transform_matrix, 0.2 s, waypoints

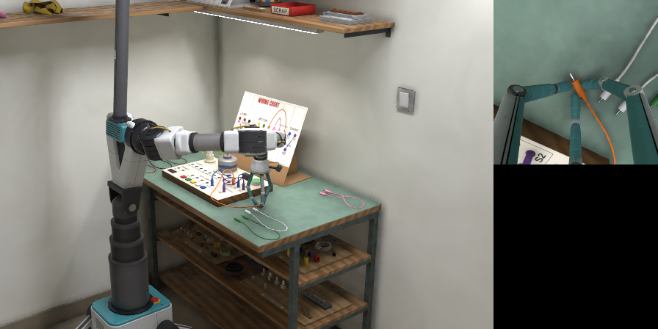R 485 -287 832, 0 0 -100, -100 -4 0, 14, tips 0 -12 200, 14 8 200, -11 6 200. Base. Camera -1127 -2284 1935, 57 74 -34, 79 -61 0
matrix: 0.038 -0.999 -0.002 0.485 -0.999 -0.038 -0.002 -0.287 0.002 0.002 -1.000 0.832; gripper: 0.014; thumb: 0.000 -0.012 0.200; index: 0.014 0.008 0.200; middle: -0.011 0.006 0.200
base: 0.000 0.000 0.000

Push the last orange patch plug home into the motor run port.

matrix: 0.038 -0.999 0.003 0.485 -0.999 -0.038 0.001 -0.287 -0.001 -0.003 -1.000 0.831; gripper: 0.000; thumb: 0.000 -0.013 0.199; index: 0.013 0.007 0.200; middle: -0.006 0.003 0.200
